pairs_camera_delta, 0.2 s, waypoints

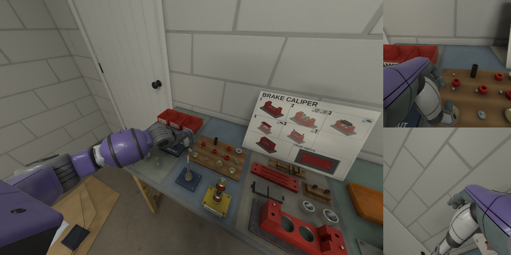R 344 -93 202, -75 -34 57, 63 -64 45, 96, tips 15 -12 123, 21 106 124, 4 106 125, -13 107 122. L 15 93 627, 53 69 49, -13 64 -76, 18, tips 17 -24 107, 17 -70 107, 6 -43 74, -10 -40 66. Base. Camera 523, 0 -78 -63

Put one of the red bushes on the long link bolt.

L: position x=+15 y=-22 z=+24 rotation rx=+0.0 ry=-6.7 rz=-6.0 thumb thumb_x=+0 thumb_y=+1 thumb_z=-1 index index_x=+0 index_y=+1 index_z=+0 middle middle_x=+0 middle_y=+0 middle_z=+0 ring ring_x=+0 ring_y=+0 ring_z=+0 | base forward=+0 left=+0 turn_left=+0.0
